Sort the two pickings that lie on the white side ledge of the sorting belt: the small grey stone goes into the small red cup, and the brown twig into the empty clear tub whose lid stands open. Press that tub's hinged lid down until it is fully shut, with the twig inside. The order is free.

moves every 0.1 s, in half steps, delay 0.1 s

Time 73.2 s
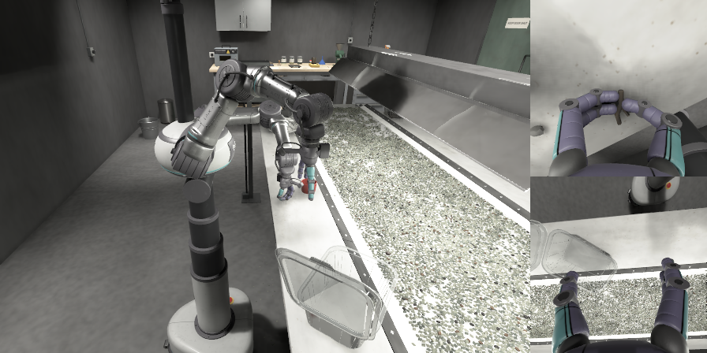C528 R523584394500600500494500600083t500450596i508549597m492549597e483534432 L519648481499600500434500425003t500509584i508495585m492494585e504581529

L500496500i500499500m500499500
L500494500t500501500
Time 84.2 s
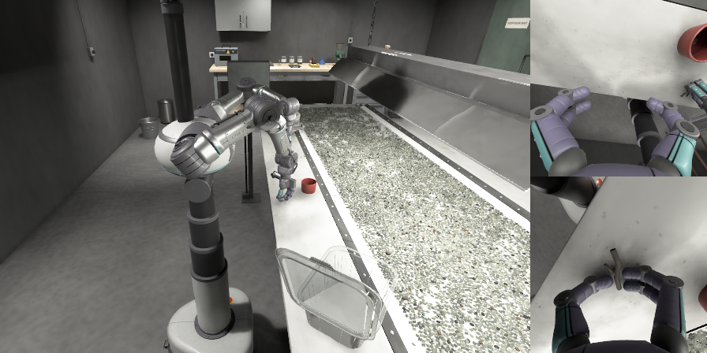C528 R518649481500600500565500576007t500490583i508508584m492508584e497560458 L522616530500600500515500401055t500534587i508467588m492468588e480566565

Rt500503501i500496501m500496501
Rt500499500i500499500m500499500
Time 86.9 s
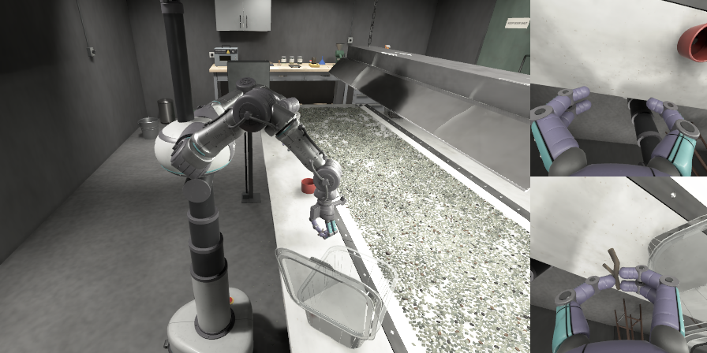C528 R537623396501600499553499415004t500491583i508506584m492506584e494546412 L522616530500600500515500401055t500534587i508467589m492468588e480566565

R522494397501566497500
R522494399501562497500
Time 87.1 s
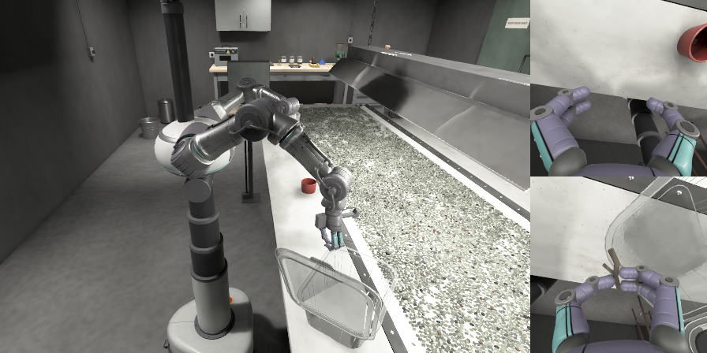C528 R539622385501600499531498405004t500491583i508506584m492506584e496550408 L522616530500600500515500401055t500534587i508467588m492468588e480566565

R522494404499558498500
R517496423499548498500
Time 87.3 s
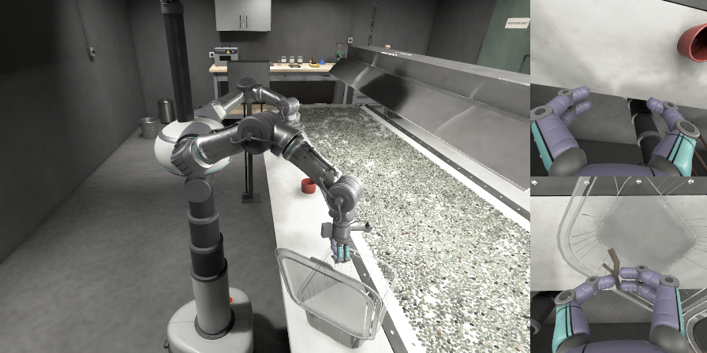C528 R542622374502600499509499400004t500491583i508506584m492506584e497556403 L522616530500600500515500401055t500534587i508467588m492468588e480566565

R512496447499534498500
R508496473499518498500
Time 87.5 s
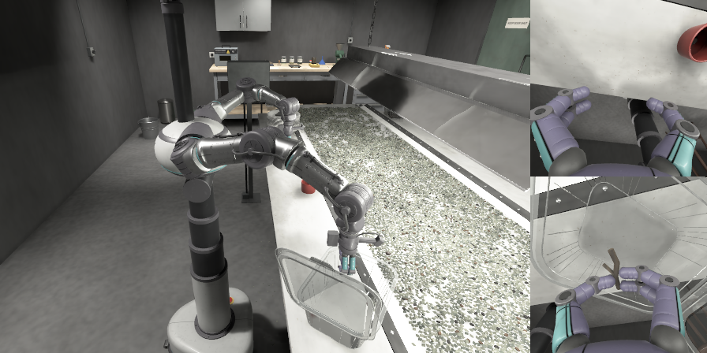C528 R543622366502600499492499400004t500491583i508506584m492506584e499563399 L522616530500600500515500401055t500534587i508467589m492468588e480566565

hold
hold
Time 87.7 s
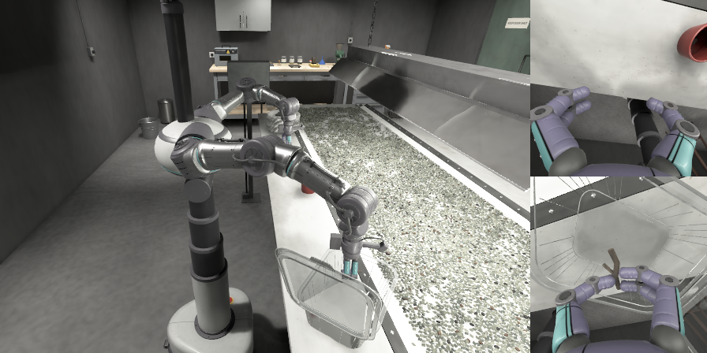C528 R544622364502600498487499401004t500491583i508506584m492506584e499567397 L522616530500600500515500401055t500534587i508467589m492468588e480566565

hold
hold
R499522498
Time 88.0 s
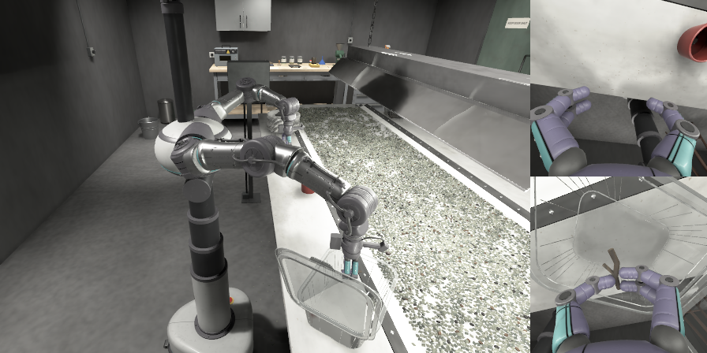C528 R544621364502600498487499401004t500491583i508506584m492506584e499568397 L522616530500600500515500401055t500534587i508467588m492468588e480566565

R499544498
R497562497
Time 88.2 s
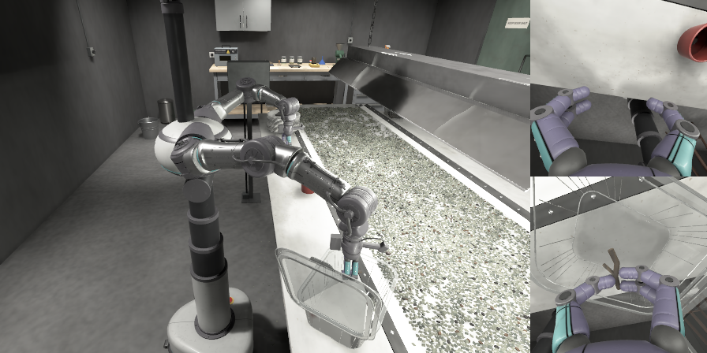C528 R544623364502600498487499401004t500491583i508506584m492506584e499568397 L522616530500600500515500401055t500534587i508467589m492468588e480566565

R498570496
R498572496499500498500
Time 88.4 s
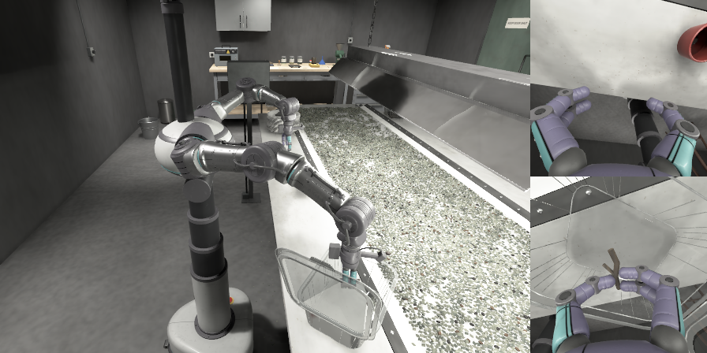C528 R544630364502600498487499401004t500491583i508506584m492506584e500572397 L522616530500600500515500401055t500534587i508467589m492468588e480566565

R499568498
R499552498
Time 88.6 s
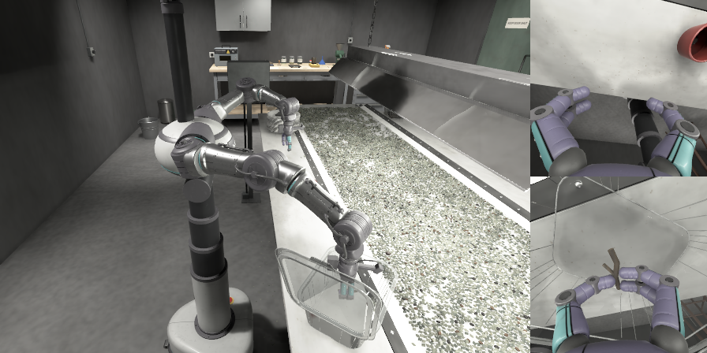C528 R544638363503600498487498401004t500491583i508506584m492506584e501577396 L522616530500600500515500401055t500534587i508467588m492468588e480566565

R499536498
R497518499
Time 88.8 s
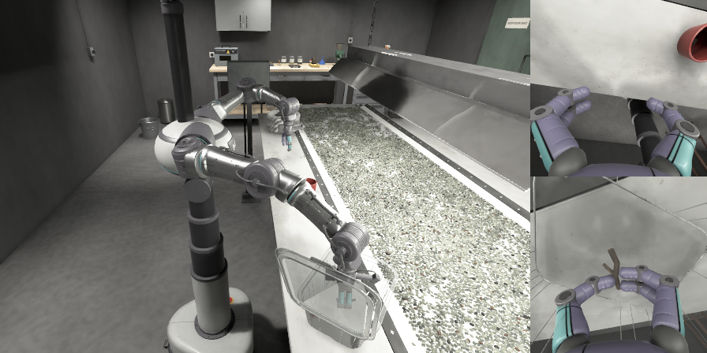C528 R544644363503600498487498401004t500491583i508506584m492506584e501582396 L522616530500600500515500401055t500534587i508467588m492468588e480566565

hold
hold
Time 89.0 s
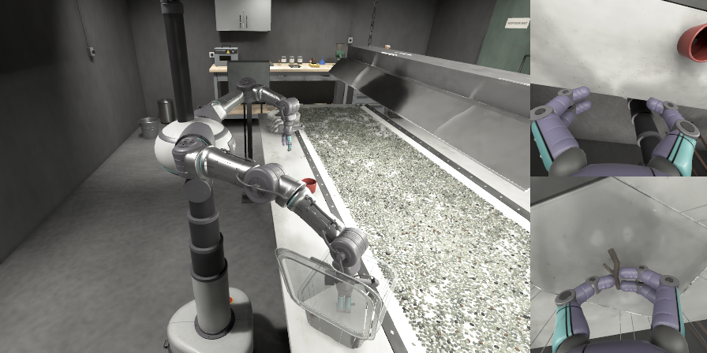C528 R544646363503600498487498401004t500491583i508506584m492506584e501584396 L522616530500600500515500401055t500534587i508467589m492468588e480566565

hold
R500498500t500503499i500497499m500497499
Rt500499500i500499500m500499500
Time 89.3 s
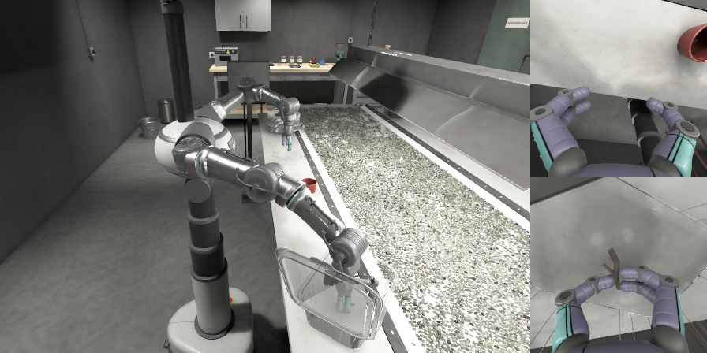C528 R543646363503600498487498401004t500491583i508506584m492506584e501584396 L522616530500600500515500401055t500534587i508467588m492468588e480566565

R500496500i500501500m500501500
R500494500
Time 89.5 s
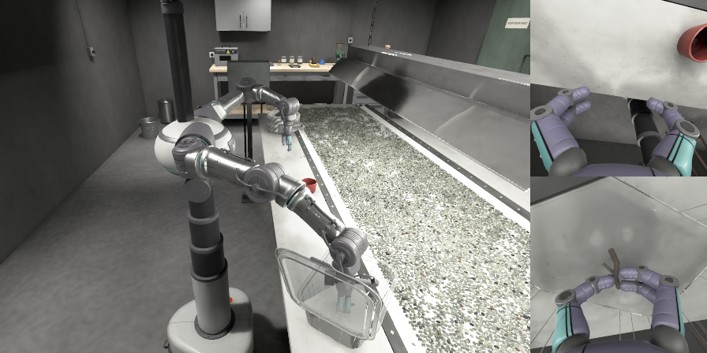C528 R544646363503600498487498401004t500491584i508506585m492506585e501584396 L522616530500600500515500401055t500534587i508467588m492468588e480566565

R500486500t500498500i500504500m500504500
R500472500t500494500i500507500m500508500
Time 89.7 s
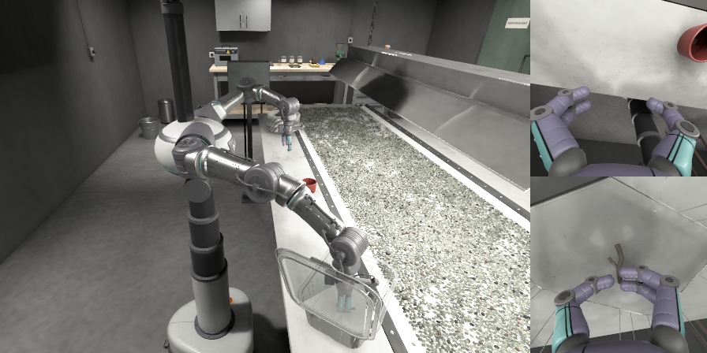C528 R544645363503600498487498401005t500490584i508506584m492506584e501583396 L522616530500600500515500401055t500534587i508467588m492468588e480566565

R500444500499500498500t500494500i500508500m500508500
R501420502
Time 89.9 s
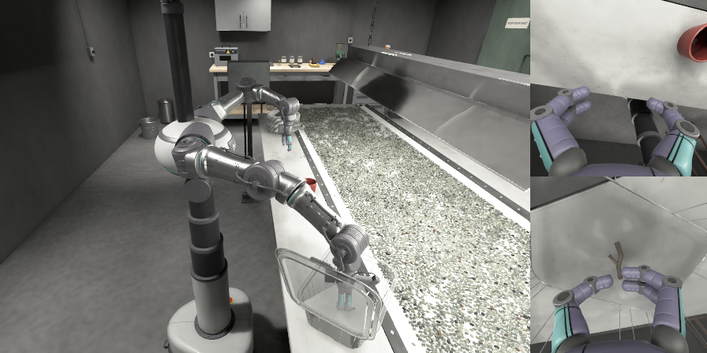C528 R544643363503600498487498401010t500488584i508509584m492509585e501581396 L522616530500600500515500401055t500534587i508467588m492468588e480566565

R499404503
R494398501499502498500m500502500
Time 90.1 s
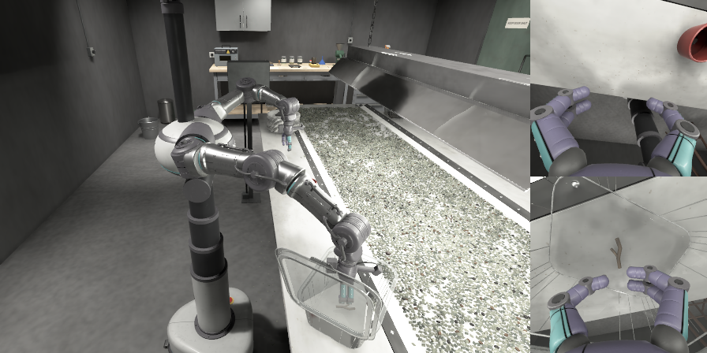C528 R544634363504600498487498401018t500485584i508514584m492514585e500574396 L522616530500600500515500401055t500534587i508467588m492468588e480566565

R474400500497506493500
R451408501496510486500
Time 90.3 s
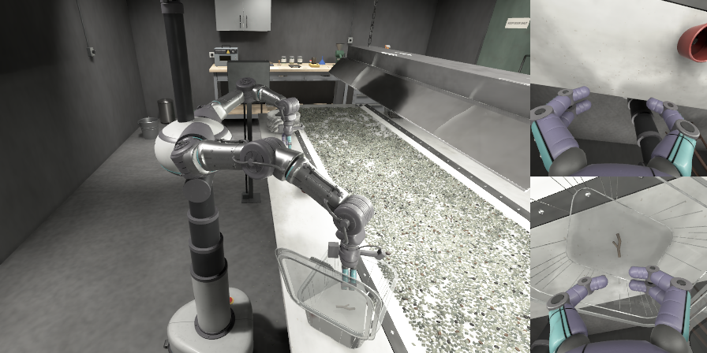C528 R543624363505600497487498401020t500484583i508515585m492515585e499567397 L522616530500600500515500401055t500534587i508467589m492468588e480566565

R434416502498514481500
R427420503499516477500
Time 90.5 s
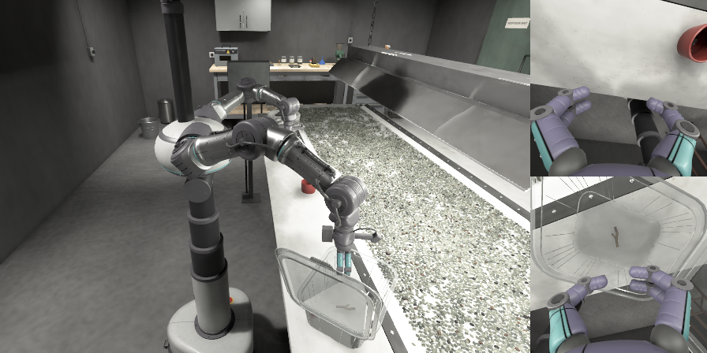C528 R539614363509599496483497402020t500484584i508515585m492515585e493554398 L522616530500600500515500401055t500534587i508467589m492468588e480566565

R424422504499516477500e403414513
R423424502499516477500e405428521
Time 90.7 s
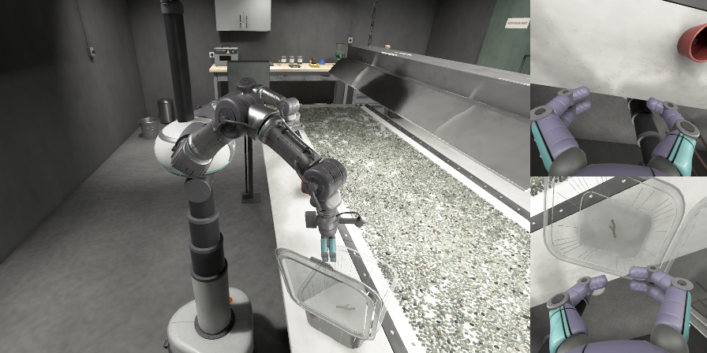C528 R531605363518598494477498403020t500484584i508515585m492515585e484543400 L522616530500600500515500401055t500534587i508467588m492468588e480566565

R424426500501516476500e416442533
R422428496501516476500e436454549
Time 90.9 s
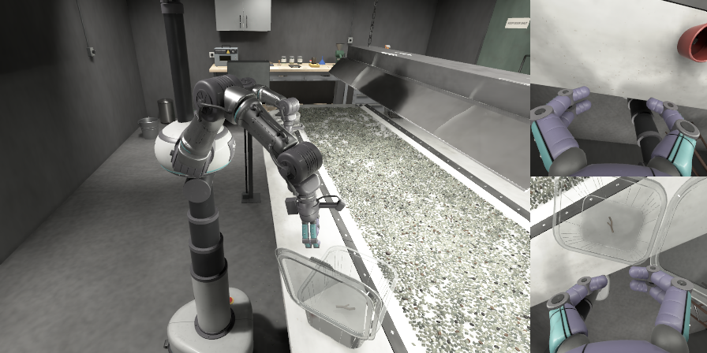C528 R523597364526596492471500404020t500484584i508515585m492515585e474535402 L522616530500600500515500401055t500534587i508467588m492468588e480566565

R422440479502518473500e463470551
R420452460503518471500e482484534
